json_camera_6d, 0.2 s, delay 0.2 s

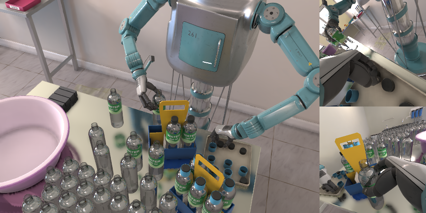R -8 -20 1226, 74 65 17, -41 64 -65, 52, tips 16 14 124, 21 81 125, 5 80 125. L 273 162 1238, -2 71 71, 80 44 -41, 20, tips 15 -28 124, 21 -62 126, 4 -63 125. Base. Camera 1003, 2 -71 -71
{"right": {"position": [-0.008, -0.020, 1.226], "rotation": [0.535, -0.406, -0.741, -0.414, 0.638, -0.649], "gripper": 0.052, "thumb": [0.016, 0.014, 0.124], "index": [0.021, 0.081, 0.125], "middle": [0.005, 0.080, 0.125]}, "left": {"position": [0.273, 0.162, 1.238], "rotation": [0.597, -0.557, 0.578, 0.802, 0.435, -0.409], "gripper": 0.020, "thumb": [0.015, -0.028, 0.124], "index": [0.021, -0.062, 0.126], "middle": [0.004, -0.063, 0.125]}, "base": [0.000, 0.000, 0.000]}

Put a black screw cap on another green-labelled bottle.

{"right": {"position": [-0.008, -0.020, 1.226], "rotation": [0.535, -0.406, -0.740, -0.414, 0.638, -0.649], "gripper": 0.037, "thumb": [0.016, 0.037, 0.120], "index": [0.021, 0.067, 0.123], "middle": [0.004, 0.072, 0.124]}, "left": {"position": [0.273, 0.152, 1.228], "rotation": [0.597, -0.557, 0.578, 0.802, 0.435, -0.409], "gripper": 0.005, "thumb": [0.017, -0.051, 0.116], "index": [0.020, -0.047, 0.120], "middle": [0.004, -0.055, 0.123]}, "base": [0.000, 0.000, 0.000]}
